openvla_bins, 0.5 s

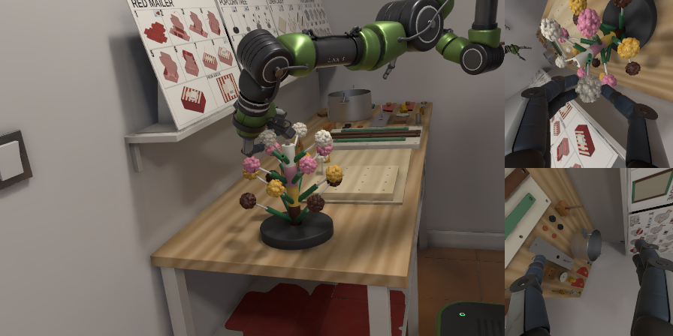R 506 -437 1914, -38 33 87, -37 -91 18, 126, tips 0 -75 146, 12 74 147, -12 74 147. L 30 -65 993, 22 27 94, -57 81 -10, 31, tips 0 25 145, 12 -23 146, -12 -23 146. Base. Camera 507, -12 -95 -29

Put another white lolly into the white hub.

128 128 128 128 128 128 255 128 128 128 128 128 128 128 128 128 129 128 130 128 128 128 33 128 128 128 128 128 128 128 128 128 128 128 128
